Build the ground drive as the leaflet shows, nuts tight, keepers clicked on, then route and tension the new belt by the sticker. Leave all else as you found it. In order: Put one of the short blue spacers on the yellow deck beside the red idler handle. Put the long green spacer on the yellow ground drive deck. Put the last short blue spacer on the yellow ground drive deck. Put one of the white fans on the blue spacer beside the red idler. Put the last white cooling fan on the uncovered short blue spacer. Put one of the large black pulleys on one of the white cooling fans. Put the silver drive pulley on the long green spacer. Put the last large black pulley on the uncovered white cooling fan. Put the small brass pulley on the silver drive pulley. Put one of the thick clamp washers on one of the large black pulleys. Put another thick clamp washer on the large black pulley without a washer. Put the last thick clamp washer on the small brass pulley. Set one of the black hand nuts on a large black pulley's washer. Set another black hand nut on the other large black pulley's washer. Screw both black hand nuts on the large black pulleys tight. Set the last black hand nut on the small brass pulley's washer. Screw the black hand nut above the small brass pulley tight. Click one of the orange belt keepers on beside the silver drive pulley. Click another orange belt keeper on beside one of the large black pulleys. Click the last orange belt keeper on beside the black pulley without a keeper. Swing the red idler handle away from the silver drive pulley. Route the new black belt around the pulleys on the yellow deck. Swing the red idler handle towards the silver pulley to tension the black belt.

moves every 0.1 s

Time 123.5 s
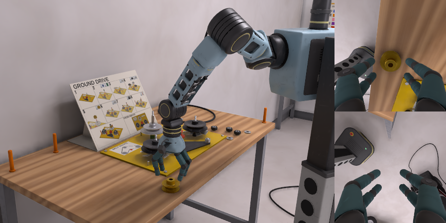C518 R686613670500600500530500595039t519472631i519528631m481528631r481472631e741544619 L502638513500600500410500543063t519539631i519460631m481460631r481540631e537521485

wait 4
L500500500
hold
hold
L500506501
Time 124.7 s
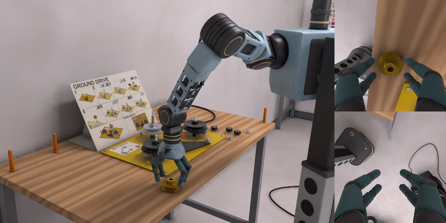C518 R686613670500600500530500595039t519472631i519528631m481528631r481472631e741544619 L502646513500600500410500543063t519539631i519460631m481460631r481540631e532525486

L500520500e489513504
L500512500
hold
hold
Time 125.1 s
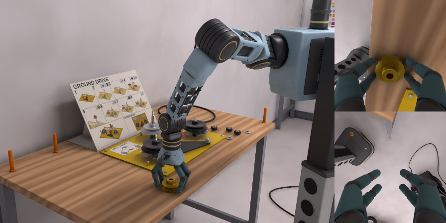C518 R686613670500600500530500595039t519472631i519528631m481528631r481472631e741544619 L502650513500600500410500543063t519539631i519460631m481460631r481540631e530528488

L501500500t500494500i500506500m500506500r500494500
Lt500488500i500512500m500512500r500488500
Lt500488500i500512500r500488500
L500500500500499500500t500496500i500504500m500504500r500496500
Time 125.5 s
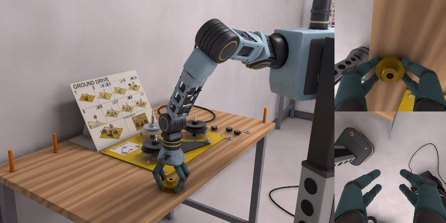C518 R686613670500600500530500595039t519472631i519528631m481528631r481472631e741544619 L502650514500600500410500543043t519529631i519470631m481470632r481530631e529528488

Lt500490498i500515497m500516496r500485497
Lt500476492i500536486m500537485r500465486
L501500499t500464483i500551469m500551468r500450469
Lt500468484i500545471m500547470
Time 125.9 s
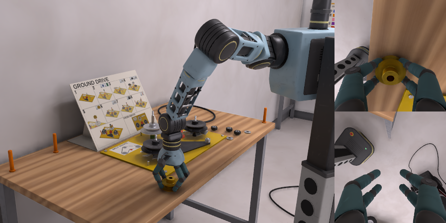C518 R686613670500600500530500595039t519472631i519528631m481528631r481472631e741544619 L502650514500600500409500542031t519524630i519477630m481476630r481524630e529528488

Lt499475489i500537480m500539480r500460479
Lt499481493i500530487m500531487r500468486
L500499500t499483494i500527488m500528488r500471488
Lt499484495i500526490m500527489r500472489
Li500525490
Lr500473489
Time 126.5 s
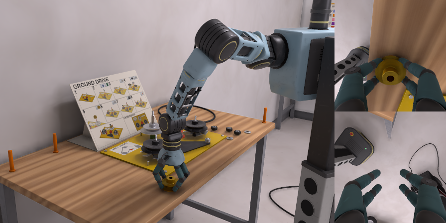C518 R686613670500600500530500595039t519472631i519528631m481528631r481472631e741544619 L502650514500600500409500542031t520524629i519477630m481476630r481525630e529528488

Lm500526490
Lt499484495
hold
L501495500
L501488500
L500475501
L500460504
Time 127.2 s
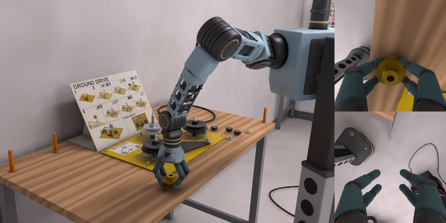C518 R686613670500600500530500595039t519472631i519528631m481528631r481472631e741544619 L502646514500600500409500542031t520524629i519477630m481476630r481525630e531526487

L499449511t499483494i501527489m501528489r501471488e527475491
L497444522t499480493i501531486m501532486r501467485e525477493
L495448533t499477491i501534483m501536483r501463482e516484497
L493456544t499476490i501536481m501537481r501462480e502492503
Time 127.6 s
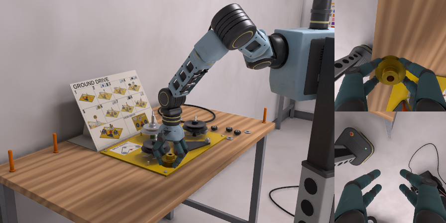C518 R686613670500600500530500595039t519472631i519528631m481528631r481472631e741544619 L501629520500600500409500542031t520524629i519477630m481476630r481525630e539518484

L491466553i501536481m501537481r501462480e488500507
L490476559m501537481e476508512
L489483562e468514516
L489488564e463519521
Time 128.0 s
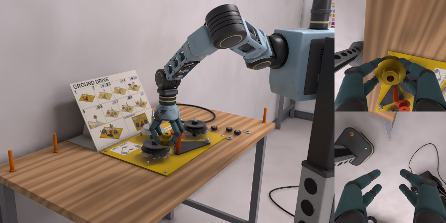C518 R686613670500600500530500595039t519472631i519528631m481528631r481472631e741544619 L498619539500600499409500542031t520524629i519477630m481476630r481525630e533520488

L490489564i501535482m501536482r501462481e462522524
L490489564e462526528
L490489564
L490489564
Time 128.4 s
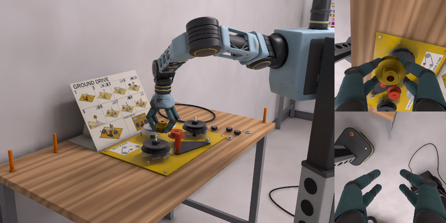C518 R686613670500600500530500595039t519472631i519528631m481528631r481472631e741544619 L494616561500600499409501542031t520524629i519477630m481476630r481525630e520528497

L490489564501501501500
L490489564
L490489563t499477490i501535482m501536482r501463481
L491489563
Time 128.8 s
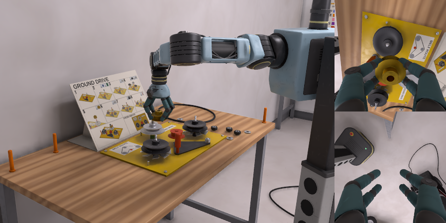C518 R686613670500600500530500595039t519472631i519528631m481528631r481472631e741544619 L491613581500600499410500543031t520524629i519477630m481476630r481525630e509539512

L490488563
L490489564t499476490i501536481m501537481r501462480
L490490562i501536481m501537481r501462480
L491493560i501536481m501537481r501462480
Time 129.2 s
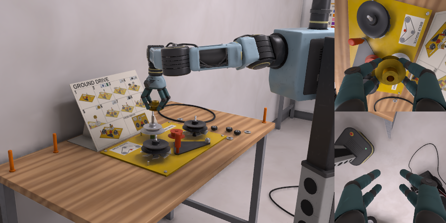C518 R686613670500600500530500595039t519472631i519528631m481528631r481472631e741544619 L488609606500600500410501543031t520524629i519477630m481476630r481525630e504550531

L493499548i501536481m501537481r501462480e499514551
L496508531i501536481m501537481r501462480
L498511515i501536481m501537481r501462480
L499508504i501536481m501537481r501462480
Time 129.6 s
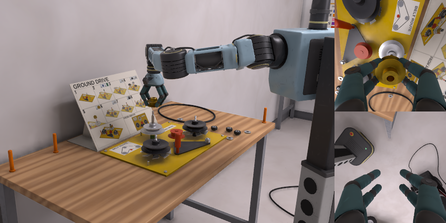C518 R686613670500600500530500595039t519472631i519528631m481528631r481472631e741544619 L486610619500600499410501543031t520524629i519477630m481476630r481525630e505554545

Li501536481m501537481r501462480
Li502536481m502537481r502462480
Li502536481m502537481r502462480
L500499499i502536481m502537481r502462480
Li502536481m502537481r502462480
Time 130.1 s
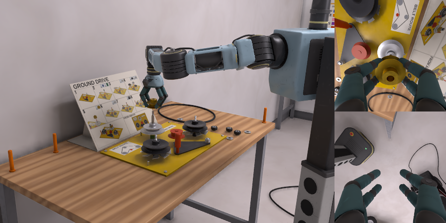C518 R686613670500600500530500595039t519472631i519528631m481528631r481472631e741544619 L486611620500600500410500543031t520524629i519477630m481476630r481525630e505554545

Li502536481m502537481r502462480
Li502536481m502537482r502462481
Li502536481m502537482r502462481
Li502536481m502537482r502462481
Li502536481m502537482r502462481
Li502536481m502537482r502462481
Li502536481m502537482r502462481
Li502536481m502537482r502462481
Li502536481m502536482r502462481
Li502536481m502536482r502462481
Li502536481m502536482r502462481
Li502536481m502537482r502462481
Li502536481m502537482r502462481
L500503499i502536481m502537482r502462481
L500509499i502536481m502536482r502462481
L500515499i502536481m502536482r502462481
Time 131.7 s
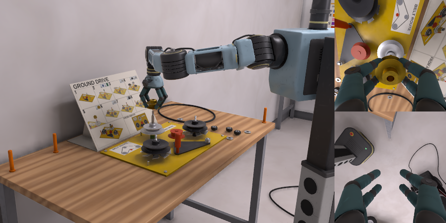C518 R686613670500600500530500595039t519472631i519528631m481528631r481472631e741544619 L486613619500600500410500543031t520524629i519477630m481476630r481525630e505555545

L500518499i502536481m502536482r502462481
L500520499i502536481m502536482r502462481
L500522499i502536481m502536482r502462481
L501526499i502536481m502536482r502462481
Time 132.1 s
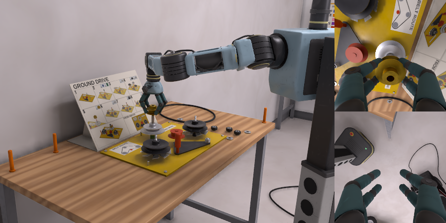C518 R686613670500600500530500595039t519472631i519528631m481528631r481472631e741544619 L485619620500600500410500543031t520524629i519477630m481476630r481525630e505557546

L501528499i502536481m503536482r502462481
L501526499i503536481m503536482r503462481
L501521499t498476490i503536481m503536482r503462481
L501512499i503536481m503536482r503462481
